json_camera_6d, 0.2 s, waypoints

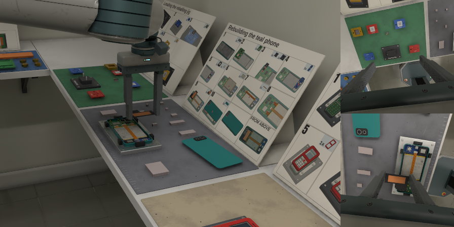R -73 -3 1147, -3 93 38, -91 13 -40, 68. L -260 -326 1410, -5 93 38, 39 36 -85, 128. Base. Camera 1314, 4 -93 -38
{"right": {"position": [-0.073, -0.003, 1.147], "rotation": [0.420, 0.356, -0.835, -0.907, 0.131, -0.400], "gripper": 0.068}, "left": {"position": [-0.260, -0.326, 1.410], "rotation": [0.920, -0.108, 0.377, 0.389, 0.363, -0.847], "gripper": 0.128}, "base": [0.000, 0.000, 0.000]}

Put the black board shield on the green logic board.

{"right": {"position": [-0.119, -0.002, 1.151], "rotation": [0.420, 0.358, -0.834, -0.907, 0.123, -0.403], "gripper": 0.066}, "left": {"position": [-0.260, -0.326, 1.410], "rotation": [0.920, -0.109, 0.376, 0.389, 0.364, -0.846], "gripper": 0.128}, "base": [0.000, 0.000, 0.000]}
